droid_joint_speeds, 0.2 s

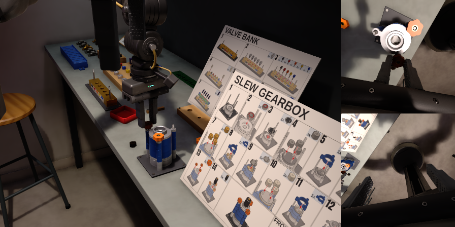R joints 141 6 -97 110 -67 47 -145, 367 -18 445, 0 0 -100, -25 -97 0, 110. L joints 106 60 -125 126 -68 -5 -85, 392 389 119, 0 0 -100, -85 -53 0, 25. Torso joints 784. Camera 385 -447 567, 7 89 -46, 100 -9 -1

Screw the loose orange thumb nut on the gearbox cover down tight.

[0.02, -0.01, 0.00, -0.02, -0.01, 0.02, -0.01, 0.00, -0.02, 0.02, 0.07, 0.00, -0.05, 0.02, -2.09, 1.00, -0.007]
